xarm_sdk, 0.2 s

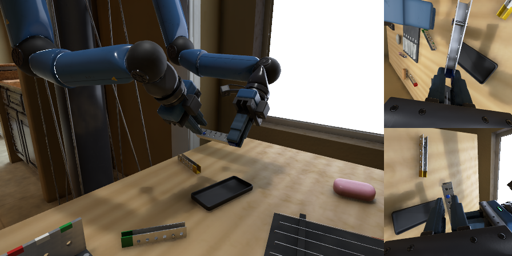R 426 23 164, 0 70 -71, 0 71 70, 15. L 512 63 135, 0 -71 -70, 0 70 -71, 15. Base. Camera 785 -437 332, -61 74 -29, 77 64 0
right.set_servo_cartesian([426.3, 23.2, 163.7, 135.2, -0.2, -180.0])
right.set_gripper_position(138)
left.set_servo_cartesian([511.8, 62.8, 134.9, -134.8, 0.1, -179.8])
left.set_gripper_position(140)
base.move(0.0, 0.0, 0.0)

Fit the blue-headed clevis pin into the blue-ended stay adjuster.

right.set_servo_cartesian([426.1, 26.8, 160.4, 135.2, -0.1, -180.0])
left.set_servo_cartesian([511.6, 62.9, 135.1, -134.8, 0.1, -179.9])
left.set_gripper_position(0)
